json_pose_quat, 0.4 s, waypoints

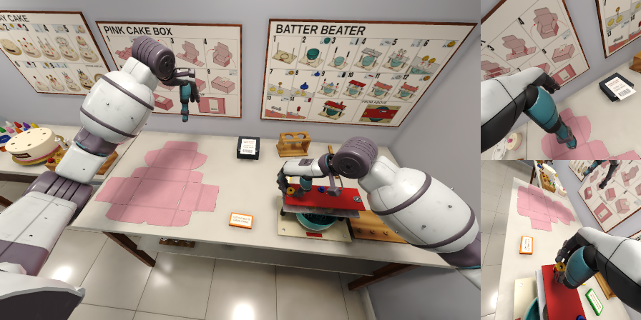R 499 -125 195, -1 -1 -100, 54 84 -1, 19, tips 21 38 153, 34 78 154, 9 77 153. L 742 286 347, 0 0 -100, -100 0 0, 119, tips 21 13 152, 30 -130 154, 6 -130 154. Base. Camera 107 9 748, 68 8 -73, 12 -99 0
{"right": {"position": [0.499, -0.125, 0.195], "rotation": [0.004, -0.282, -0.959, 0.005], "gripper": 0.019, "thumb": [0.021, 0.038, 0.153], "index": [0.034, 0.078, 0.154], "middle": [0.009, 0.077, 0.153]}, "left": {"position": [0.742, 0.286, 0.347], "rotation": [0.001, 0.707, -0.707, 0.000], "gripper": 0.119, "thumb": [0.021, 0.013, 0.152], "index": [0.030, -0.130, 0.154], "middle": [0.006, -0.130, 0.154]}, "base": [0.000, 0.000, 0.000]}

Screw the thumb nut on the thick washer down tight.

{"right": {"position": [0.499, -0.124, 0.195], "rotation": [0.000, -0.641, -0.768, 0.000], "gripper": 0.004, "thumb": [0.023, 0.054, 0.149], "index": [0.032, 0.071, 0.152], "middle": [0.009, 0.072, 0.151]}, "left": {"position": [0.743, 0.287, 0.348], "rotation": [0.000, 0.707, -0.707, 0.000]}}
